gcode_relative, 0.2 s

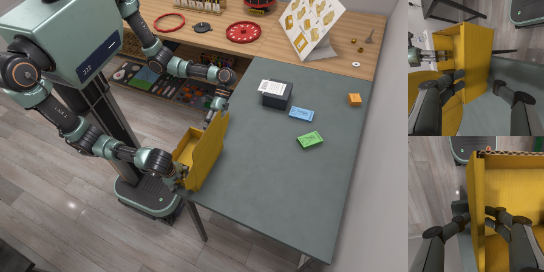R 445 -170 849, 2 22 -98, 6 97 22, 20, tips 0 -16 143, 12 21 144, -12 21 145. L 472 76 884, -4 -76 -65, 5 65 -76, 38, tips 0 28 145, 12 -28 147, -12 -28 147. Base. Camera 810 -501 1764, -33 49 -81, 90 41 -11

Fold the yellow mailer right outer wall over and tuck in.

T1 G91 G1 X-0.7 Y-4.0 Z0.3 A-0.2 B-0.2 C-0.2 S3.8
T1 M100 (middle) 0.0 -1.2 -0.1
T2 G91 G1 X-0.1 Y0.3 Z0.0 A0.0 B0.0 C0.0 S23.1
